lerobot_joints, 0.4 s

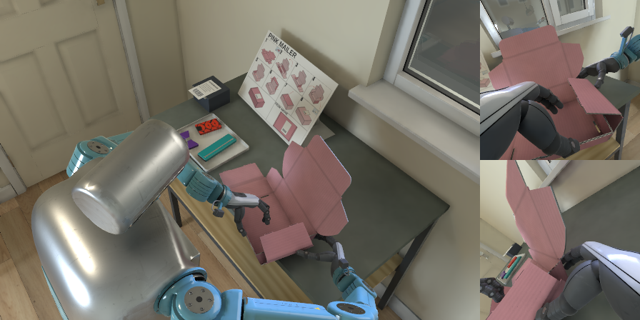R joints 87 42 -130 73 -148 -45 -44, 511 -139 61, -35 92 -19, 92 29 -27, 88, tips 15 -4 124, 21 99 125, 4 98 125. L joints 61 32 -81 131 18 -75 95, 404 -12 99, 2 -44 -90, -99 12 -8, 62, tips 15 -8 124, 21 -86 125, 4 -85 125. Torso joints 284. Base. Camera -59 -551 1173, 41 54 -74, 80 -61 0
{"right_j1.pos": 87.0, "right_j2.pos": 41.9, "right_j3.pos": -130.0, "right_j4.pos": 72.8, "right_j5.pos": -147.7, "right_j6.pos": -44.8, "right_j7.pos": -44.1, "right_grip.pos": 92, "right_thumb_x.pos": 14.9, "right_thumb_y.pos": -4.3, "right_thumb_z.pos": 124.1, "right_index_x.pos": 21.1, "right_index_y.pos": 98.9, "right_index_z.pos": 125.0, "right_middle_x.pos": 4.0, "right_middle_y.pos": 98.2, "right_middle_z.pos": 125.2, "left_j1.pos": 60.8, "left_j2.pos": 32.0, "left_j3.pos": -80.8, "left_j4.pos": 130.7, "left_j5.pos": 17.7, "left_j6.pos": -75.3, "left_j7.pos": 95.3, "left_grip.pos": 65, "left_thumb_x.pos": 15.0, "left_thumb_y.pos": -8.2, "left_thumb_z.pos": 124.3, "left_index_x.pos": 21.2, "left_index_y.pos": -85.6, "left_index_z.pos": 125.3, "left_middle_x.pos": 3.6, "left_middle_y.pos": -85.2, "left_middle_z.pos": 125.3, "t1.pos": 284.3, "forward.pos": 0.0, "left.pos": 0.0, "turn_left.pos": 0.0}

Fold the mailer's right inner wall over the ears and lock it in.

{"right_j1.pos": 88.0, "right_j2.pos": 41.3, "right_j3.pos": -132.0, "right_j4.pos": 72.8, "right_j5.pos": -145.4, "right_j6.pos": -45.3, "right_j7.pos": -45.3, "right_grip.pos": 91, "right_thumb_x.pos": 15.2, "right_thumb_y.pos": -4.1, "right_thumb_z.pos": 124.2, "right_index_x.pos": 21.1, "right_index_y.pos": 98.7, "right_index_z.pos": 125.1, "right_middle_x.pos": 3.9, "right_middle_y.pos": 97.9, "right_middle_z.pos": 125.2, "left_j1.pos": 52.7, "left_j2.pos": 28.5, "left_j3.pos": -85.7, "left_j4.pos": 131.7, "left_j5.pos": -2.3, "left_j6.pos": -80.8, "left_j7.pos": 106.9, "left_grip.pos": 65, "left_thumb_x.pos": 14.9, "left_thumb_y.pos": -8.0, "left_thumb_z.pos": 124.2, "left_index_x.pos": 20.4, "left_index_y.pos": -85.6, "left_index_z.pos": 125.3, "left_middle_x.pos": 3.6, "left_middle_y.pos": -85.5, "left_middle_z.pos": 125.2, "t1.pos": 284.2, "forward.pos": 0.0, "left.pos": -0.1, "turn_left.pos": 0.0}
